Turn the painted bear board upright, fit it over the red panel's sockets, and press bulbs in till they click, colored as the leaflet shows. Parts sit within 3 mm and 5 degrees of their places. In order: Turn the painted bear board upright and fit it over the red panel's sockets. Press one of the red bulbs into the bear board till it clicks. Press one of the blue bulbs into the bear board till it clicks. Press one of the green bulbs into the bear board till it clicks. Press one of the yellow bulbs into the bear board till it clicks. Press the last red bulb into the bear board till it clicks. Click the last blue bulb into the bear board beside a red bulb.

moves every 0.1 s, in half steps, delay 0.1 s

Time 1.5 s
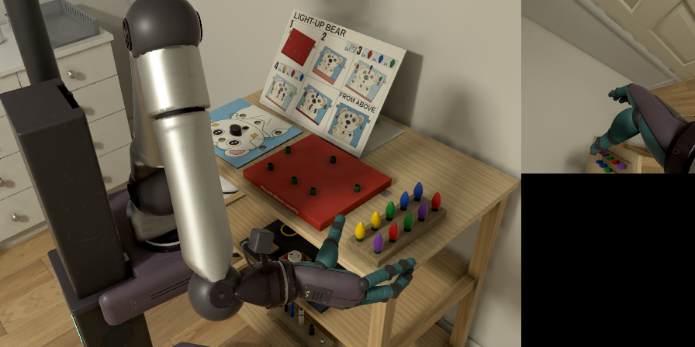C537 R538644392564499577575522438096t515488623i521606624m504606625r487607622l472604602e469572421

hold
B498505503
B494516510
B489531519
R494496505 B484545527
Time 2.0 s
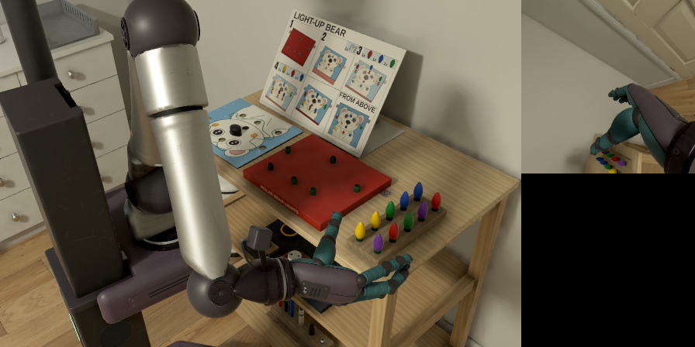C537 R535645398561499579577522440096t515488623i521606624m504606625r487607622l472604602e464572426

B481552532
B481553532
B483547529
B487537523
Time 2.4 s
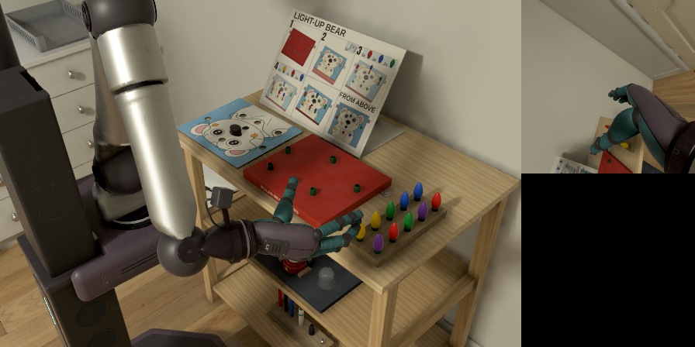C537 R521644419555499583582522446096t515488623i521606624m504606625r487607622l472604602e452572439

B492521514
hold
hold
hold
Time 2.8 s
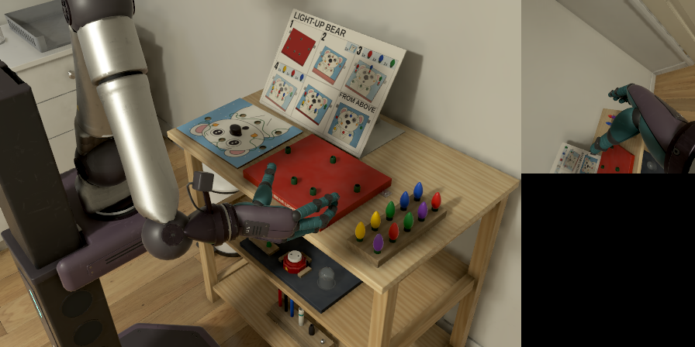C537 R515644427552499585583522449096t515488623i521606624m504606625r487607622l472604602e443572446

hold
hold
hold
hold
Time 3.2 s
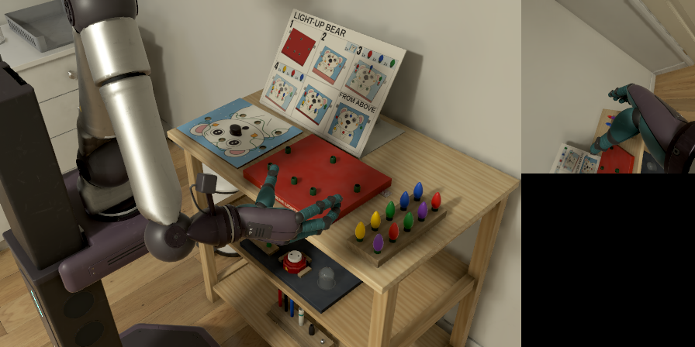C537 R516644427552499585583522449096t515488623i521606624m504606625r487607622l472604602e443572446

hold
Rr500499500
Ri501500500m501500500r500482501l500495503
Ri502500500r501452490l503467506
Rm502500500r502437461l507440489
Ri502500500r502454449l507441460
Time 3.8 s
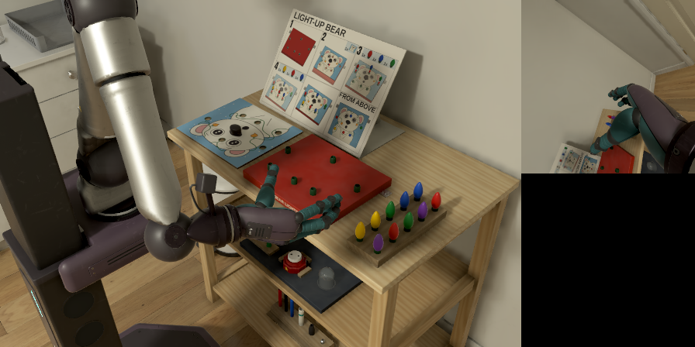C537 R516644427552499585583522449096t515488623i522605624m505606625r488586622l472595607e443572446

Rr502480458l502468454
Rr501497482l501494468
Rl501501491
R499500502t500504501i500494501m500495500r500501495l501500496
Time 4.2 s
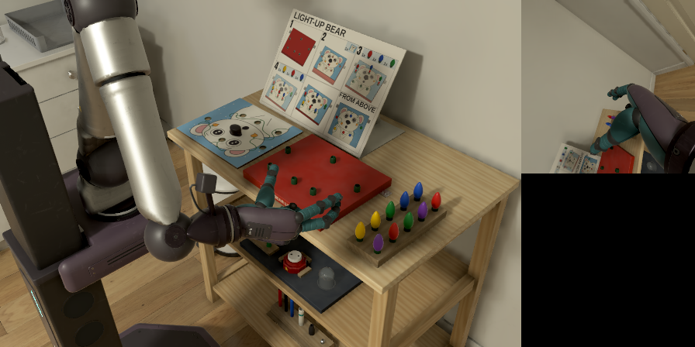C537 R516644427552499585583522449096t515488623i524605624m506606625r490539570l478539562e443572446

R499502512497494498500t500512501i500485501m500488500r500501496
R498506523492486497500t500511501i500486501m500488500
R498512548484472495500t500513500i500489500m500488500
R497516572476460492500t500512500i500489500m500488500
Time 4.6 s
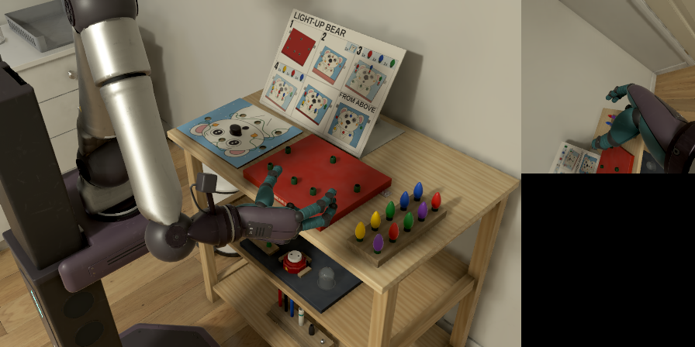C537 R516645428550500586585521451082t515498624i524592626m506596625r490540566l479539560e444572446

R498522595468446489500t500512500i500496500m500488500
R499526610463436486500t500507500i500496500m500495500
R499530618461430482500t500501500i500501500
R498532619461426479500t500507500i500495500m500497500r500500499l500501499
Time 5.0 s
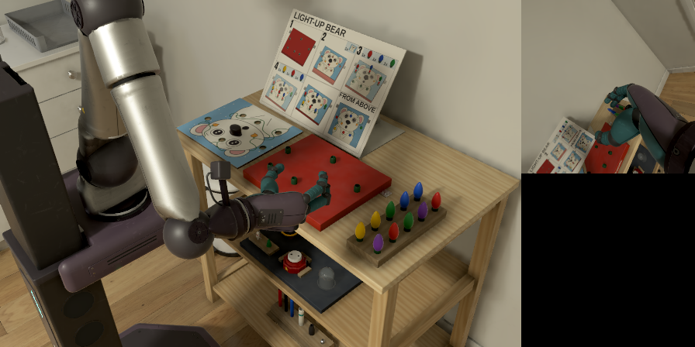C537 R515649443524514596596510475058t515511624i524584626m506584625r490540566l479539560e447573446

R499534618463426476500t500502500i500497500m500497500
R500536613464426474500t500509499i500496499m500495499r500500499
R499536610468426472500t500498500i500500499m500499500r500500501
R497536606469424471500r500500501l500500501
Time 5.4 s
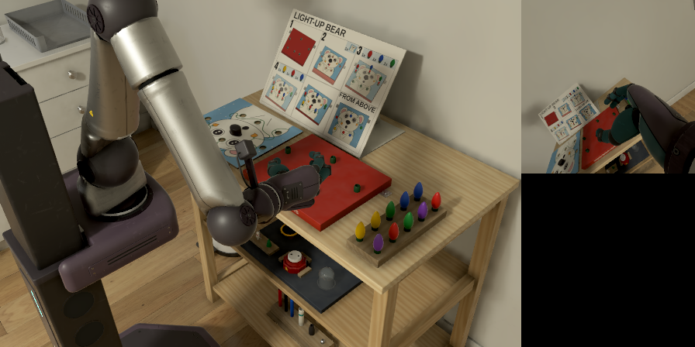C537 R514654459493530595600498508051t515514624i524581625m506581625r490540566l479539559e451575446

R495536605473424468500i500501500
R495538603475424467500
R493538601479424465500
R493538599481424464500
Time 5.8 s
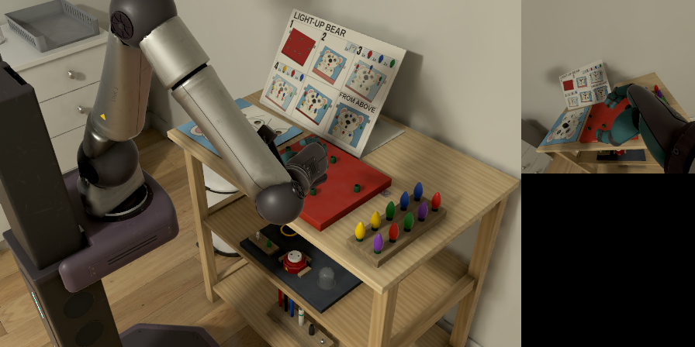C537 R512661475463547580587487548054t515512624i524581625m506581625r490540566l478539560e458577448

R491538597484424464500
R490540596487424463500
R488540595491424464500
R486540594493422465500
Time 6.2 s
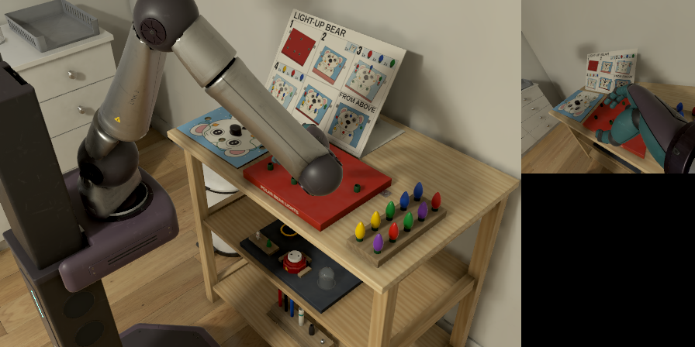C537 R511667489446563556557479579054t515512624i524581625m506581625r490540566l478539560e466580451

R486538594496422465500
R486538594499422464500
R486538594501422464500
R484538594503422465500
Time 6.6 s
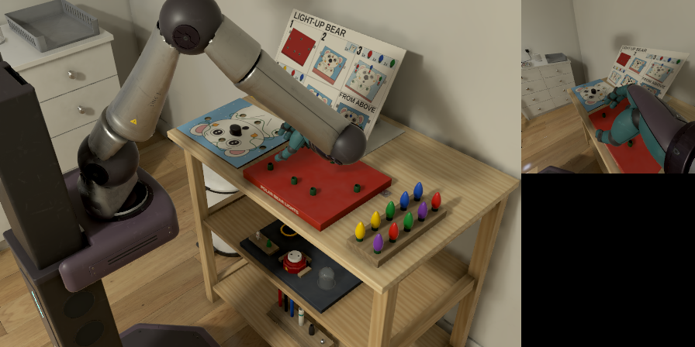C537 R509674502441575529516475596054t515512624i524581625m506581625r490540566l478539560e474584457

R482538596505422466500
R481536598508422469500
R481534598509420470500
R480532599511420471500
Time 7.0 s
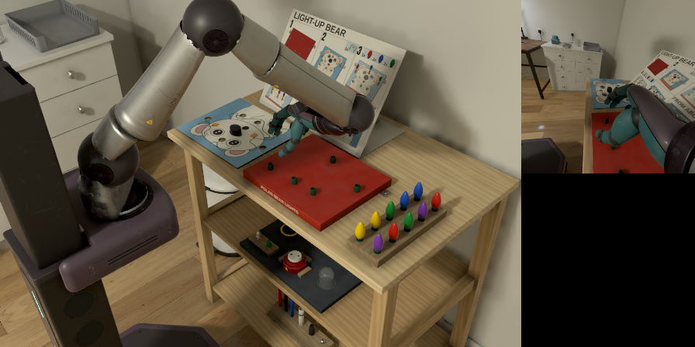C537 R507680516447585507472475593054t515512624i524581625m506581625r490540566l478539560e482589465

R476528601513420472500
R474524604514420473500
R470520607516420475500
R467516607518420476500
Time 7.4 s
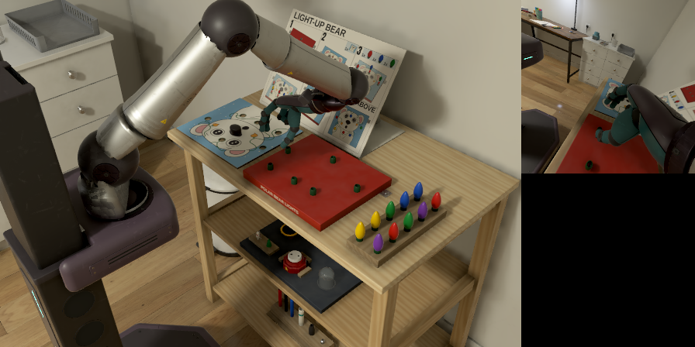C537 R505686531461592493433477570054t515512624i524581625m506581625r490540566l478539560e487595477

R463514609518418478500
R459514611517418480500
R455516613518418481500
R450518614519418484500e482546613
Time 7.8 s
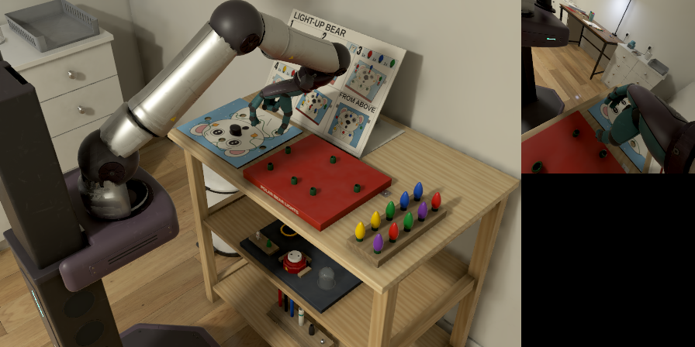C537 R501688547477596487407482533054t515512624i524581625m506581625r490540566l478539560e489601491

R442524614518418486500
R436532616519418487500
R427542618518418488500
R423550617519418491500
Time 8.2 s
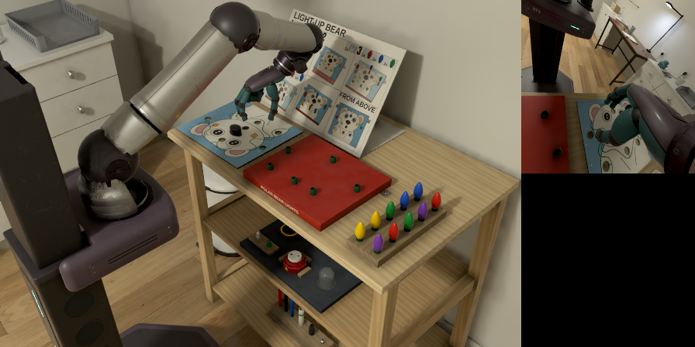C537 R494692565490599490401489489054t515512624i524581625m506581625r490540566l478539560e486608508

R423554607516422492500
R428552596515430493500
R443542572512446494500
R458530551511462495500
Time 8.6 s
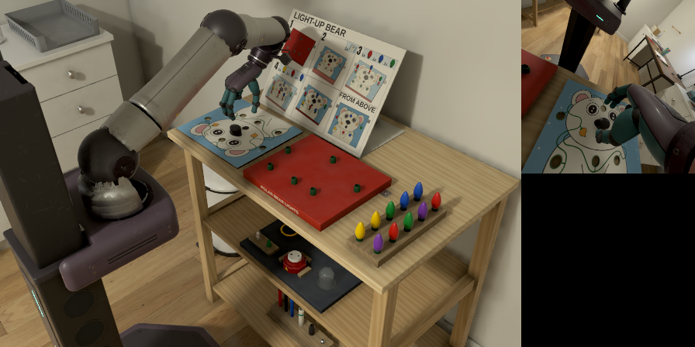C537 R483700583498600496414496449054t515512624i524581625m506581625r490540566l478539560e479618525

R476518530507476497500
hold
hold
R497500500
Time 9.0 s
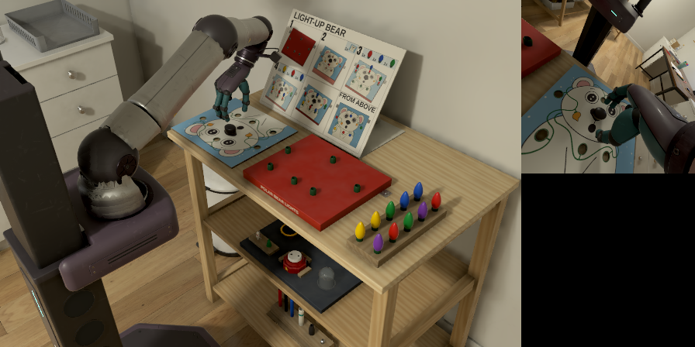C537 R478704590500600500424500435054t515512624i524581625m506581625r490540566l478539560e475623532

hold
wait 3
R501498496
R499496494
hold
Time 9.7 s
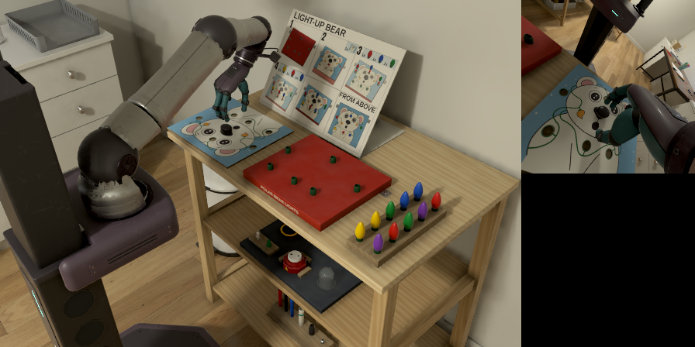C537 R478704591500600500425500434054t515512624i524581625m506581625r490540566l478539560e474623532

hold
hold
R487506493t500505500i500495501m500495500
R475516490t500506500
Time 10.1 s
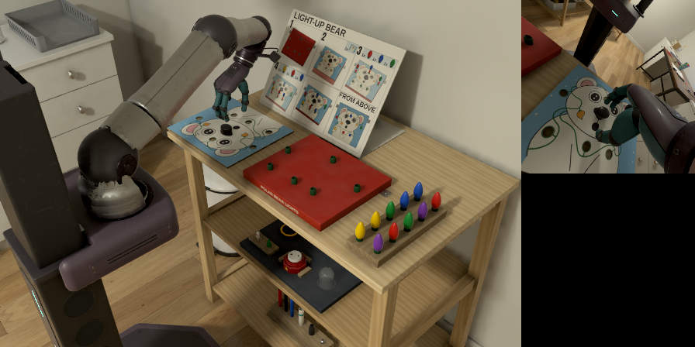C537 R478704590500600500425500434054t515512624i524581625m506581625r490540566l478539560e474623532

R462532485i500495500m500495500
R456544483500498500500t500504500i500494500m500495500
R463552486t500504500i500494500m500495500
R477550491t500504500i500495500m500495500
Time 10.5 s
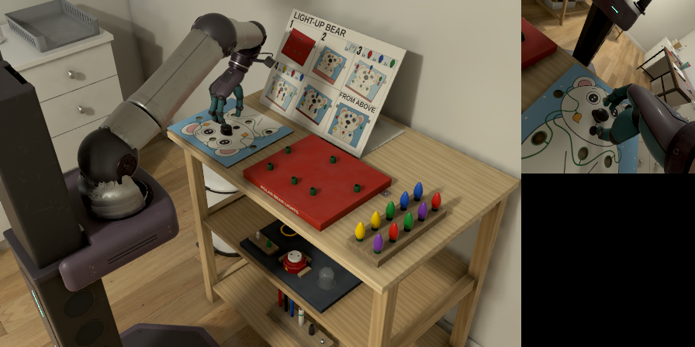C537 R473708589500600500425500434042t515518624i524575625m506575625r490540566l478539560e474622531

R489536495t500504500i500494500m500495500
Rt500504500i500494500m500495500
Rt500504500i500494500m500495500
R500502497t500505500i500494500m500495500
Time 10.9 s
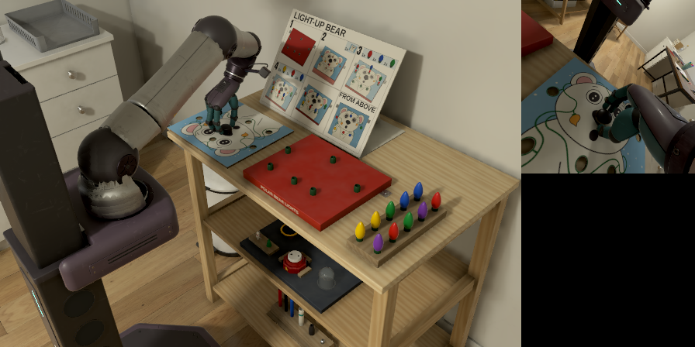C537 R470715588500600500425500434031t515522624i524568626m506569625r490540566l478539560e474624532

Rt500505500i500494500m500495500
Rt499500500i500499500m500495500
Rm500495500
Rt500507499i499494499m500498499r500500499
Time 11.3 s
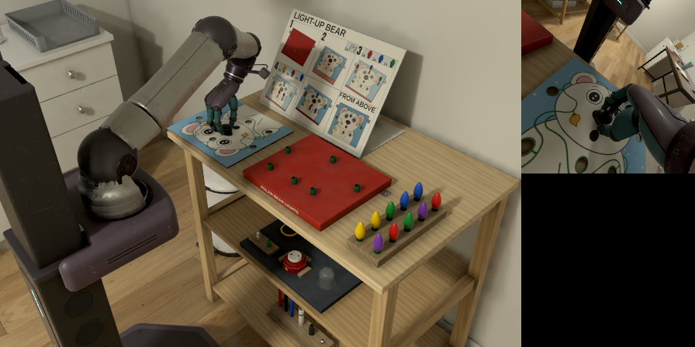C537 R470715588500600500425500434025t515524625i524565626m506563626r490540566l478539560e474624532

Rt501517496i499490497m500495497r500500497l501500498
R501498498t502525493i498486496m500492496
R500490497t502522493i498487496r500500497l501500497
R500480497r500500497l501500497
R500460497r500500497
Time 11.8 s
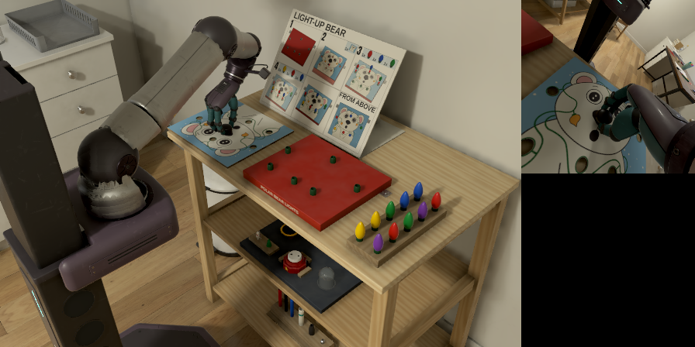C537 R470715588500600500425500434022t515526624i524564626m506562625r490540564l479540558e474624532

R500442497t503523493i497486495m500490496r500500497l500500498
R501422491501508498500r500500497l500500498
R504414481501518498500l500500498
R513428462501538498500t504524492r500501497l500501498
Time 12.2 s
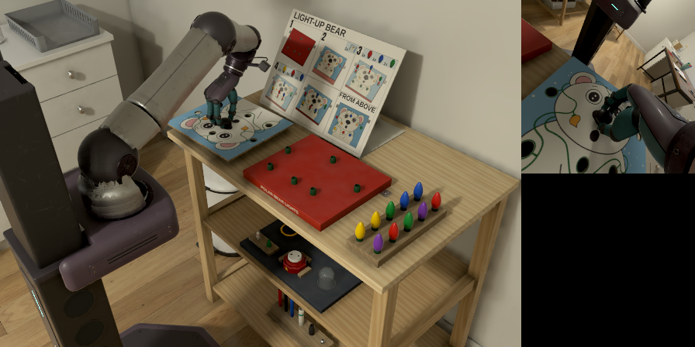C537 R470708588500600500425500434022t514526624i524563626m507562625r490540560l479540555e474620531

R519450442500560500500
R529474429500576500500
R533486423500584500500r499501499l500501498
R538492424500588500500e523432403
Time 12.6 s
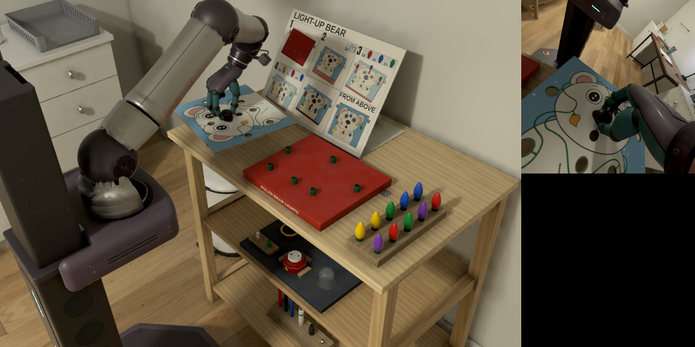C537 R473699581501600500411500455022t515526624i524564626m507562625r490541558l479541553e477609520

R541494426502588501500e515436405
R546496430502588501500r500501499
R549498432502588501500
R552498434500588500500
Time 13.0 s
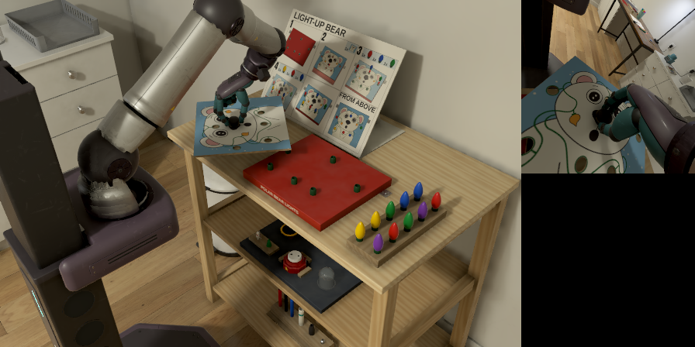C537 R479699570500600500400500500022t515526624i524564626m507562625r490542557l478541551e480599505

R554496435500588500500
R556496437500588500500
R557496438500588500500
R556498439501588498500
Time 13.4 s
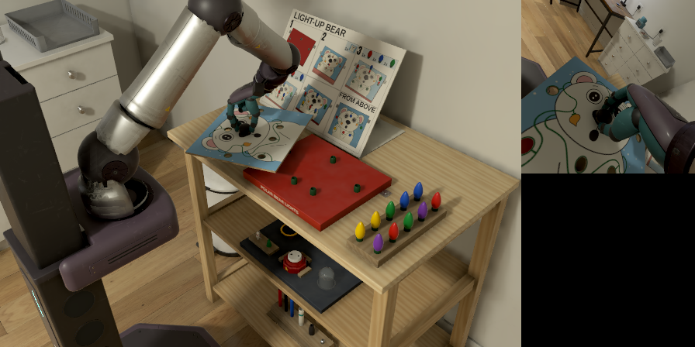C537 R487699561500600500411500545022t515526624i524564626m507562625r490542556l478541551e479592492

R558498441501588498500
R561498443501590498500
R563498444500590500500
R564496445500588500500e469472461
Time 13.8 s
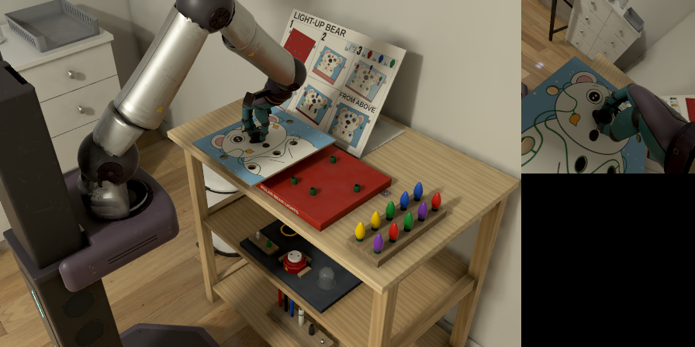C537 R497699551500600500446500584022t515526624i524564626m507562625r490542556l478541551e475585480

R565496448500588500500e467474467
R566496449500588500500e468476472
R569498449500588500500e472480477
R571498450498588499500
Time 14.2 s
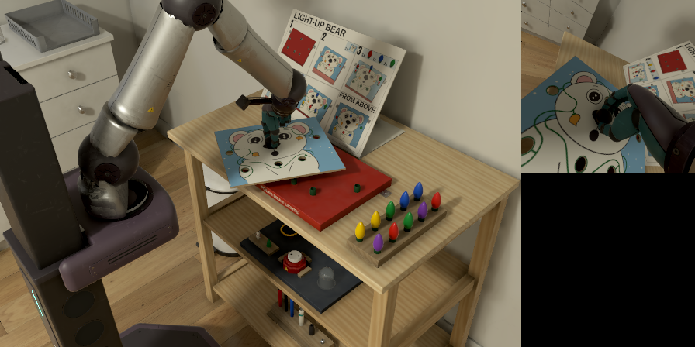C537 R505699544500600500484500599022t515526624i524564626m507562625r490542556l478541551e471582476

R573498454500588497500
R572500458500584497500
R571502463500580497500
R571506467500576500500
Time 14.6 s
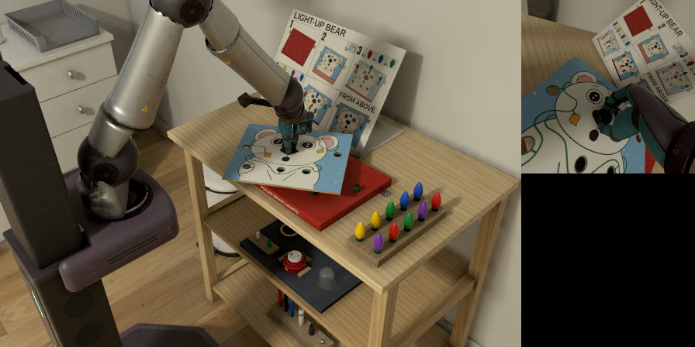C537 R518699536500600500535500594022t515526624i524564626m507562625r490542556l478541551e468579473

R567508472500570500500
R561508477500562500500
R553508481498552499500
R539506487500538497500
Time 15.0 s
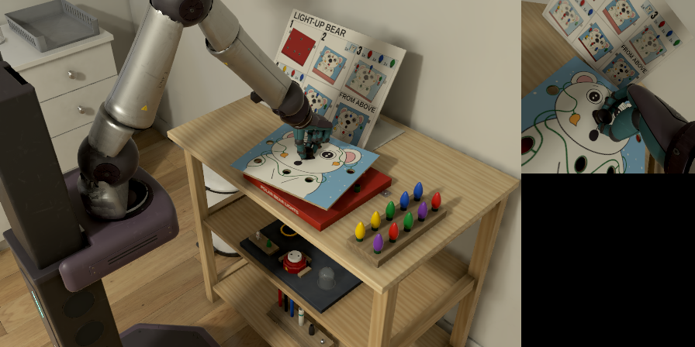C537 R528700532499600500566500575022t515526624i524564626m507562625r490542556l478541551e468580476

R527504490500528497500
hold
R508498496500508500500
hold
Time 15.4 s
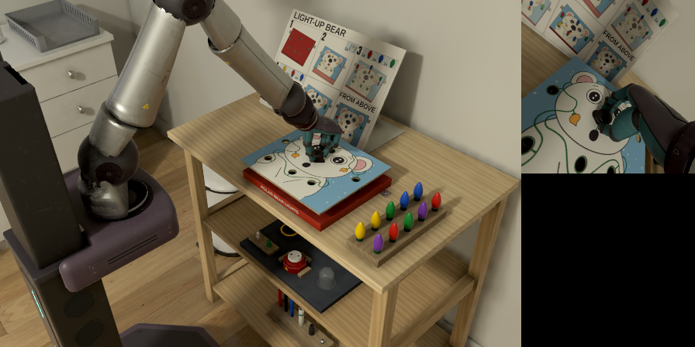C537 R532701531500600500576500564022t515526624i524564626m507562625r490542556l478541551e469580478

hold
R498498499
hold
hold
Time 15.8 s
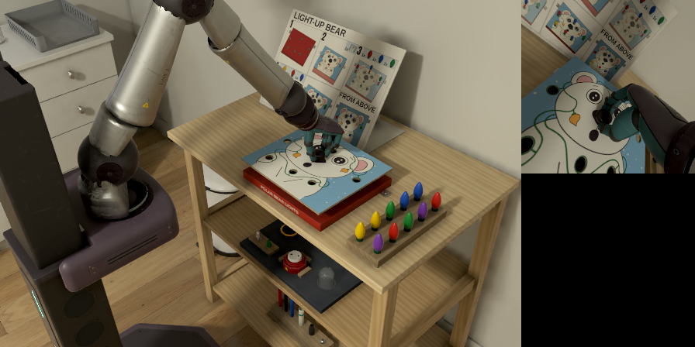C537 R533701531500600500577500564022t515526624i524564626m507562625r490542556l478541551e469580479

hold
R497500498
Rt504524492m499490495r500501499
hold
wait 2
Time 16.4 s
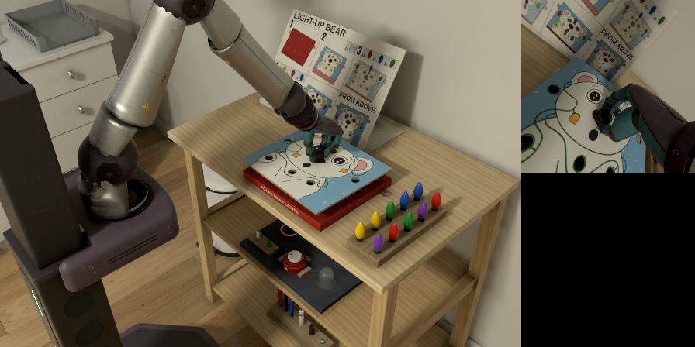C537 R533701531500600500577500564022t516526624i524564626m506561625r490543556l478541551e469580479

R500504500
R502508504498498499500
R503514502
R502518501
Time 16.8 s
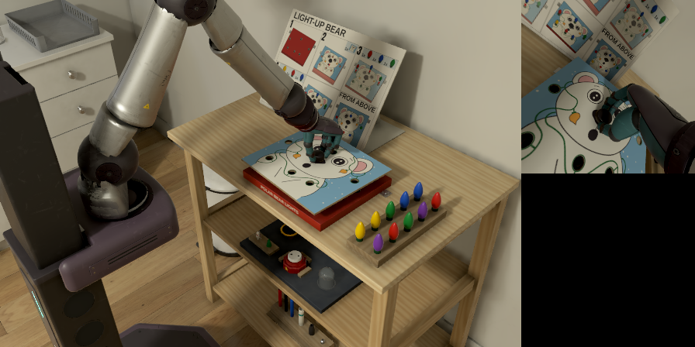C537 R533703531500600500577500564022t517526624i524564626m506561625r490543556l478541551e470581478

R498524499
R500526497t501524492i499486495m499491496
R500526497
R498526499
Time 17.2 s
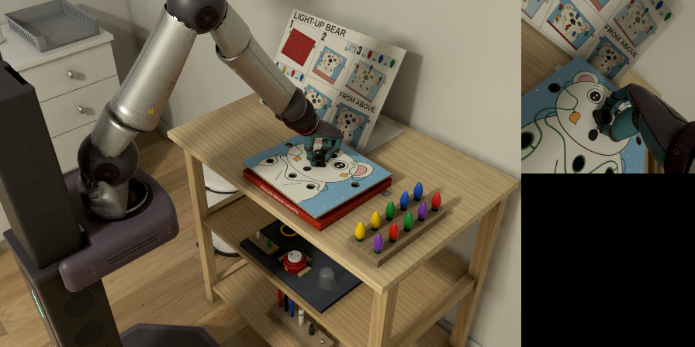C537 R533705531501600500577500564021t517526624i524564626m506561624r490543556l478541551e474583475

R498526499i498487496m500492497
R498524499i497486496
hold
hold
hold
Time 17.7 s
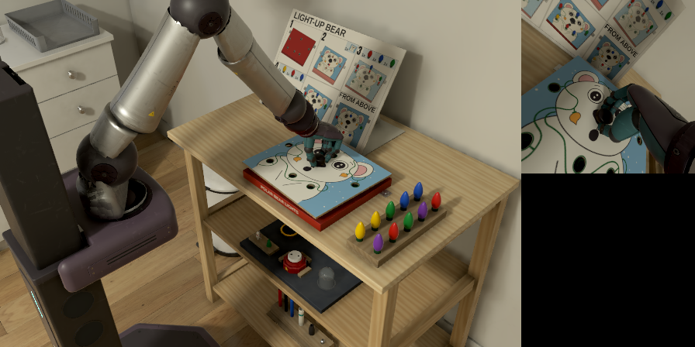C537 R533706531501600500577499564022t516525624i525563625m506560624r490543556l478541551e476585473

R497514498
R497504498
R497494498
R497484498
R498476499
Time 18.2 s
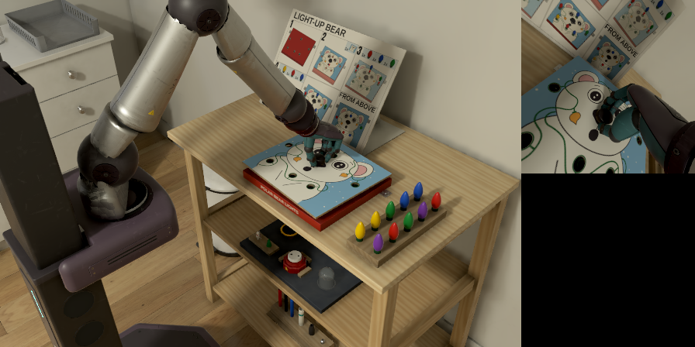C537 R533705531501600499577500564022t516526624i526564626m506561624r490543556l478541551e474584475

R498468499
R498472499
hold
hold
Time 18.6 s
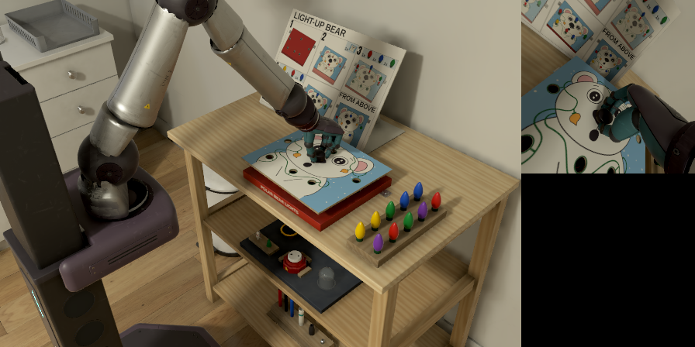C537 R533702531501600499577500564022t515526624i526564626m506561624r490543556l478541551e470581479

Rm500491496
hold
hold
R500508497500498497500
R500510497500496493500e542520434
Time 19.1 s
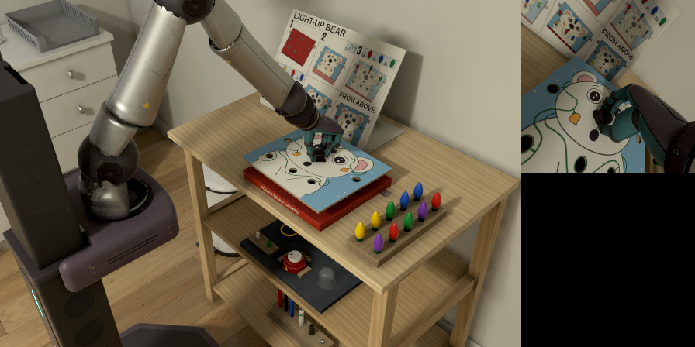C537 R533702531501600499577500564022t515526624i526563626m506561624r490543556l478541551e469581480

R501516496e553528423
R500516497e550530430
R500520497e544530450
R498524499e539530464
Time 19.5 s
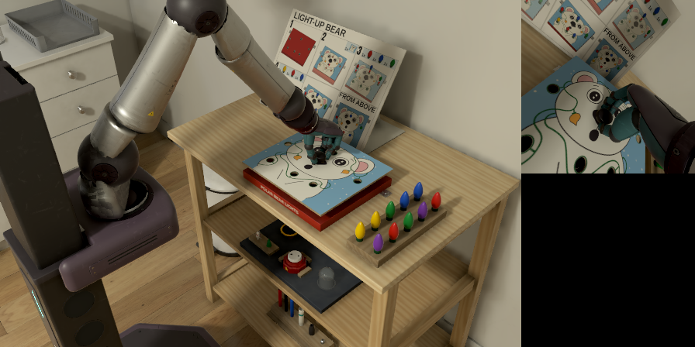C537 R534704531504600499576498565022t515526624i526563626m506561624r490543556l478541551e475584470

R498526499e537530470
R498524499e532530476
R498516499e522522484
Re513514492
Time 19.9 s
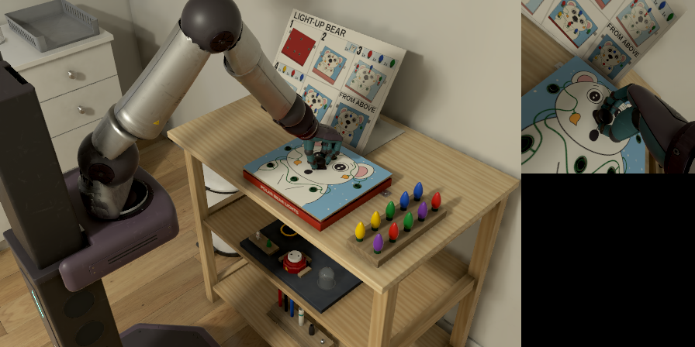C537 R534708531504600499575498566022t515526624i526563626m506561624r490543556l478541551e482589464

R498502499
hold
Rt503524493i496486495m500490495
hold
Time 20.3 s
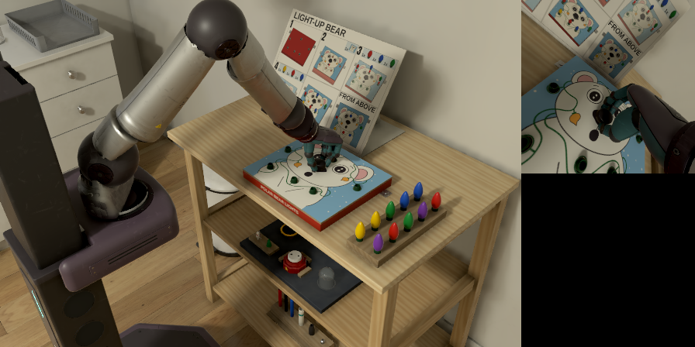C537 R534709531504600500575497566022t515526624i525564626m506561624r490543556l478541551e483590463

R498500499t503518495i497489497m500493497
R498498499t501506499i500496499m500498499
Rt500499500i501501500m500501500
R498496499t499497500i501503500m500503500
R498494499t499496499i500505499m500505500
R498484499t500489499i500514499m500515500r500498504l500500503
